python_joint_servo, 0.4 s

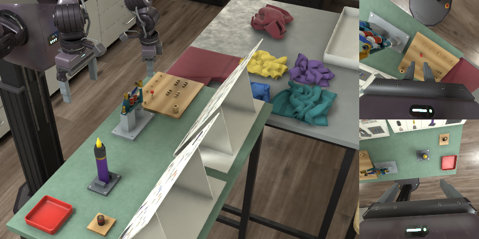R joints 163 36 -146 101 -84 51 129, 442 -289 328, 0 0 -100, 0 -100 0, 110. L joints 128 29 -120 114 -68 25 19, 431 109 143, 0 0 -100, -46 89 0, 21. Torso joints 752. Base. Camera 1134 -1083 1047, -34 69 -63, 90 44 0
right.servo_j([2.853, 0.628, -2.540, 1.757, -1.471, 0.891, 2.243])
right.gripper.move(0.110)
left.servo_j([2.226, 0.505, -2.091, 1.989, -1.182, 0.443, 0.328])
left.gripper.move(0.021)
torso.move(0.752)
base.move(0.000, 0.000, 0.000)

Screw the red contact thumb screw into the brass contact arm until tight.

right.servo_j([2.852, 0.629, -2.540, 1.758, -1.469, 0.889, 2.245])
left.servo_j([2.109, 0.542, -2.072, 1.998, -1.201, 0.328, 1.070])
